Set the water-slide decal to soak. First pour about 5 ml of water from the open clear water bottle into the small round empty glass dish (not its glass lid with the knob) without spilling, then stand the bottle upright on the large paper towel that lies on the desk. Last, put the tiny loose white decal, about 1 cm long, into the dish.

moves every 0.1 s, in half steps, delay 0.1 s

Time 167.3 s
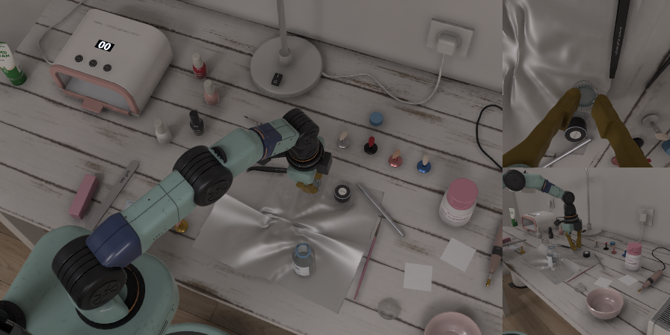C562 R501806401508599506534491594016e460728367

hold
hold
hold
R500488500500500500534
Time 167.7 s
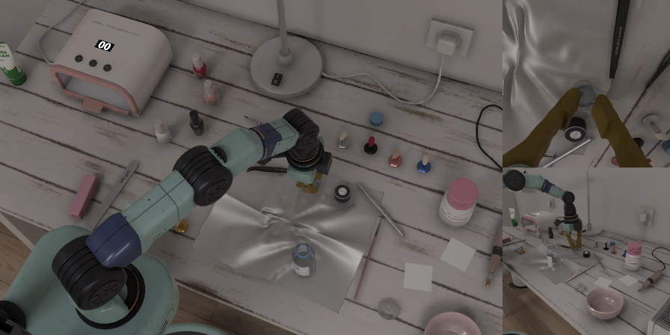C562 R501806401508599506534491594016e460728367

R500474500
R500460500
R500448500
R500440500
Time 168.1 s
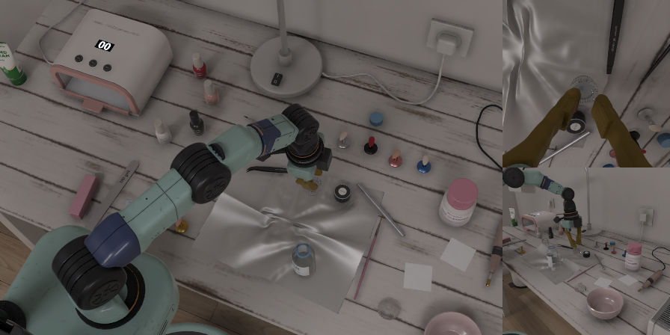C562 R501801401508599507534491594019e459725367

R499438498
R499446498
R500460500
R500478500
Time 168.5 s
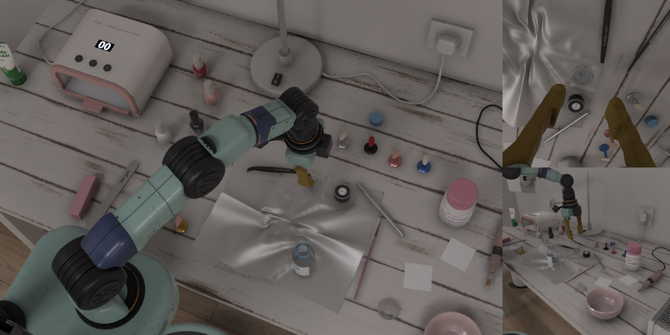C562 R501788401508599507534491594050e458718365

hold
R500500500
hold
hold
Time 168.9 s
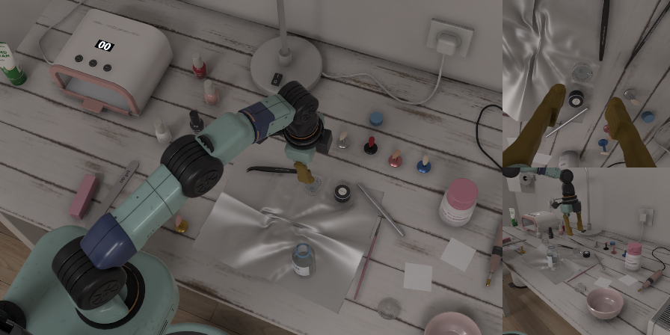C562 R501786401508599506534491594050e458717365

hold
hold
hold
hold
